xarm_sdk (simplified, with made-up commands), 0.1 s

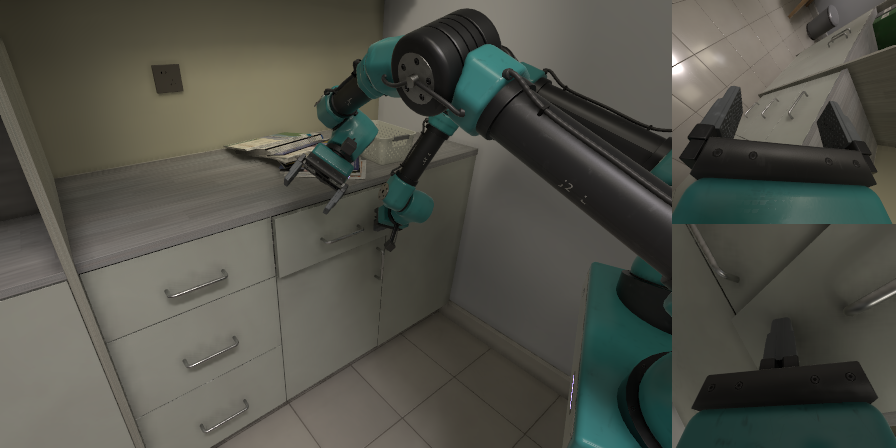R 715 -328 703, 72 -26 -65, 59 71 38, 0. L 698 52 953, 11 84 -53, 84 21 51, 94. Camera 245 636 1269, 48 -74 -47, -83 -55 1
right.set_servo_cartesian([715.3, -328.3, 703.0, 149.7, 41.5, 118.9])
right.set_gripper_position(0)
left.set_servo_cartesian([698.3, 51.7, 953.4, 136.5, -42.7, 137.2])
left.set_gripper_position(850)

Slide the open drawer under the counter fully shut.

right.set_servo_cartesian([726.7, -332.4, 702.9, 149.5, 41.7, 118.7])
left.set_servo_cartesian([698.4, 51.5, 953.3, 136.5, -42.7, 137.2])
